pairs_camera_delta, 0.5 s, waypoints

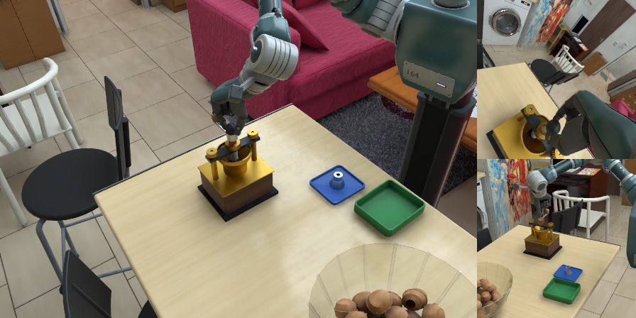R -16 -72 952, 7 73 68, -82 -34 45, 9, tips 17 30 124, 15 64 125, 7 44 65, -10 40 57, -21 40 52. Camera 796, -7 -74 -67

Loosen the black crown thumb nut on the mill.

position x=-3 y=+0 z=+2 rotation rx=-3.6 ry=-36.2 rz=-34.0 grip=-9 thumb thumb_x=+1 thumb_y=+29 thumb_z=-12 index index_x=+5 index_y=-27 index_z=-12 middle middle_x=+0 middle_y=+1 middle_z=-2 ring ring_x=-1 ring_y=+1 ring_z=-1 little little_x=+0 little_y=+2 little_z=-2
